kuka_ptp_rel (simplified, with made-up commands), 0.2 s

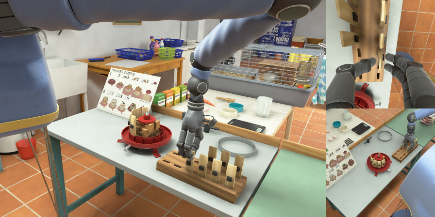R joints 100 48 -125 120 -66 -5 -38, 596 -292 925, -6 -2 -100, -95 -29 6, 22, tips 0 -23 176, 15 21 178, -15 21 178. Torso joints 828. Base. Camera -22 -906 1415, 58 74 -34, 80 -60 4

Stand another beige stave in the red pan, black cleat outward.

PTP_REL {A1 -1.92, A2 0.24, A3 1.36, A4 -0.61, A5 -0.50, A6 -0.95, A7 -0.53}
GRIP(22.1)
SET_torso({t1 2.9})
